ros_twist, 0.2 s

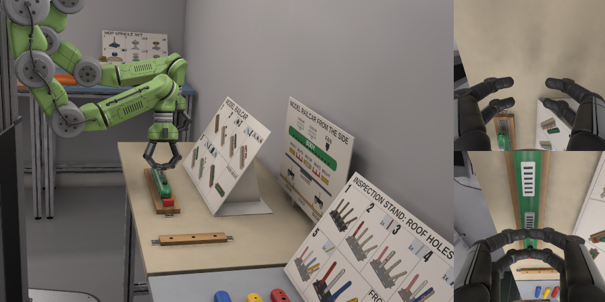R 447 -68 85, 7 -25 -97, 96 26 0, 0, tips 18 -8 131, 18 5 130, -18 6 131, -18 -6 131. L 438 290 98, 1 0 -100, 96 27 1, 45, tips 18 31 131, 18 -31 130, -18 -31 131, -18 30 130. Base. Camera 589 -1543 681, 3 94 -33, 100 0 9

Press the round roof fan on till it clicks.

right_twist: {linear: {x: 0.010, y: -0.032, z: 0.003}, angular: {x: 0.00, y: 0.00, z: 0.00}}
right_gripper: {position: 0.000}
right_thumb: {thumb_x: 0.000, thumb_y: 0.000, thumb_z: 0.000}
right_index: {index_x: 0.000, index_y: 0.000, index_z: 0.000}
right_middle: {middle_x: 0.000, middle_y: 0.000, middle_z: 0.000}
right_ring: {ring_x: 0.000, ring_y: -0.005, ring_z: 0.002}
left_twist: {linear: {x: 0.000, y: 0.000, z: 0.000}, angular: {x: 0.00, y: 0.00, z: 0.00}}
left_gripper: {position: 0.046}
left_thumb: {thumb_x: 0.000, thumb_y: 0.000, thumb_z: 0.000}
left_index: {index_x: 0.000, index_y: 0.000, index_z: 0.000}
left_middle: {middle_x: 0.000, middle_y: 0.000, middle_z: 0.000}
left_ring: {ring_x: 0.000, ring_y: 0.000, ring_z: 0.000}
cmd_vel: {linear: {x: 0.000, y: 0.000}, angular: {z: 0.00}}
